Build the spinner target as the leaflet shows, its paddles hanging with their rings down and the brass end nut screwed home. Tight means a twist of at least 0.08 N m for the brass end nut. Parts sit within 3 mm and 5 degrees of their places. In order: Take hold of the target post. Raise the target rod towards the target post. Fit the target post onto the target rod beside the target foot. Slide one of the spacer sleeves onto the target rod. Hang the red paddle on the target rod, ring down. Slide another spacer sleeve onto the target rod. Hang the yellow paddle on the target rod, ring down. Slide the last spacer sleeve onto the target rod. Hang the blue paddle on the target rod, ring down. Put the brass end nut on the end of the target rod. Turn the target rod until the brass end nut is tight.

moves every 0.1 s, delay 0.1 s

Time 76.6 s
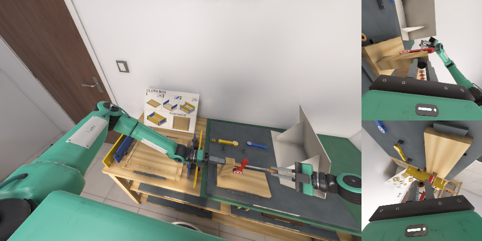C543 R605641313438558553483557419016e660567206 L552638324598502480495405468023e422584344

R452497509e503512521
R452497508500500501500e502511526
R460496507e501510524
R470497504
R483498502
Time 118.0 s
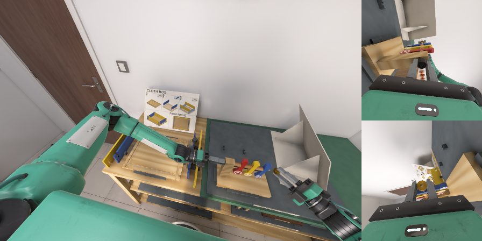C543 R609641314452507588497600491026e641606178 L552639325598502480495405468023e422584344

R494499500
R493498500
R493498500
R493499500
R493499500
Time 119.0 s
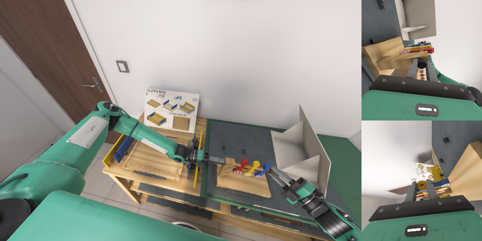C543 R603640315452506587497600491026e640608179 L552638325598502480495405468023e422584344

hold
L499498499522501495500
L500498499545501490500
L500498498552502487500
R498498499500499500500 L500498498552502487500
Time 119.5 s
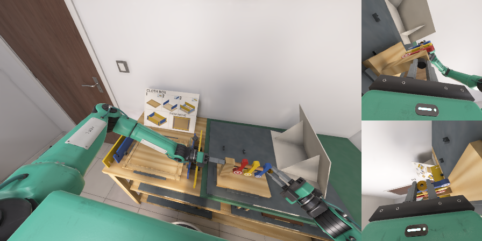C543 R603640315452506587497600491025e640608179 L552639325598503480488429431023e418590342

L500498498553502487500
L500498498550502487500
L500498498538502490500
L500498498525502493500
L500498498518502495500
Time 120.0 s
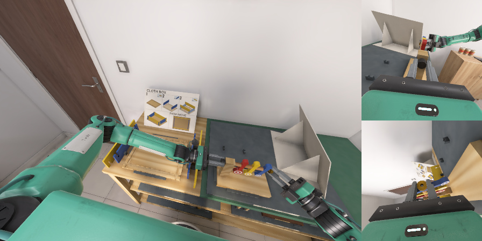C543 R604640315451506587496600491025e640608179 L552639325598503481481508402023e414599337

L500498498517502495500
L500498498517502495500
L500499497519502495500
L499499497532502493500e501502500
L499499497545502490500e503498502
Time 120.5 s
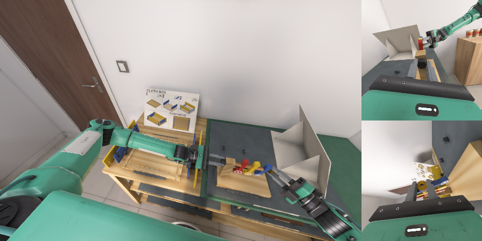C543 R604640315451506587496600491025e640608179 L552638325598502481482545413023e412602335

L500499498551503489500e504496503
L500498498553503488500e504497502
L500498498553503488500e503498502
L500499498553502489500e503496503
L500499498553502489500e503497502
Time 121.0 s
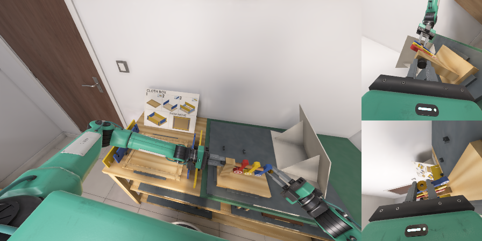C543 R604640315451506587496600491025e640607179 L552638325598502480496599490023e412602336

L500499498553502488500e503497502
L500499499553502488500e503498502
L500499499550502489500e502499501
L499499498531501493500
L499499498510501497500
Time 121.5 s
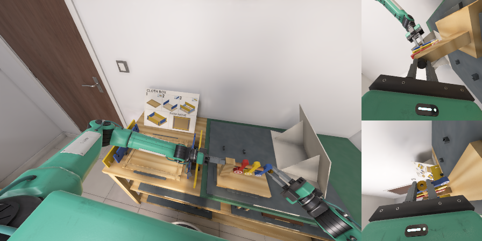C543 R604640315451506587497600491025e640608179 L552639325598503480513565575023e412602335

hold
hold
L500499498476500505512
L499499498452500510500
R499498499 L500499498443500512500
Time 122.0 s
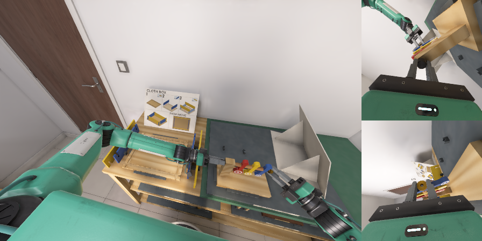C543 R603640315451506587497600491025e640607179 L552638324598502480510579560033e414598337

R499498498500501500500 L499499500443499512500
R499498498 L499499500443499512500
L498500499444499512500
R499497499501501500500 L499499499444500512500
R499497498 L499499499444500512500
